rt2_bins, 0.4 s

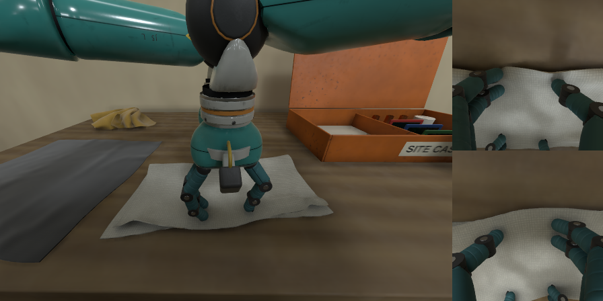R 376 0 18, 4 1 -100, -9 100 1, 58, tips 0 -39 145, 12 37 146, -12 37 146. L 506 12 18, -6 -1 -100, 11 -99 0, 59, tips 0 38 146, 12 -38 147, -12 -37 147. Base. Head 0 28. Camera 196 0 216, 88 0 -47, 0 -100 0

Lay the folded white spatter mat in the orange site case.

0 128 128 128 128 128 128 154 128 134 127 128 124 127 128 123 128 128 128 127 128 128 128 152 128 122 127 128 133 127 128 132 127 128 128 128 128 128
